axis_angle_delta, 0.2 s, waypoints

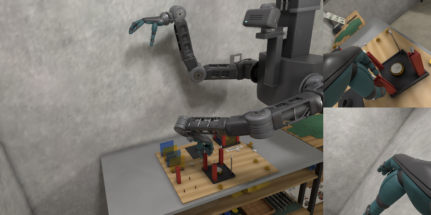R 666 -286 709, 59 -6 -80, 80 -7 59, 96, tips 15 -12 123, 21 106 124, 4 106 125, -13 107 122. L 472 -21 108, 0 0 -100, 100 -6 0, 19, tips 15 -23 124, 15 -71 125, 6 -43 74, -10 -40 66. Base. Camera 936 878 830, -25 -88 -39, -94 32 -10

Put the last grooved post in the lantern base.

left position: 0.0 0.0 0.6; gripper: 1.8; thumb: 0.0 0.0 0.0; index: 0.0 0.0 0.1; middle: 0.0 0.0 0.1; ring: 0.0 0.0 0.0
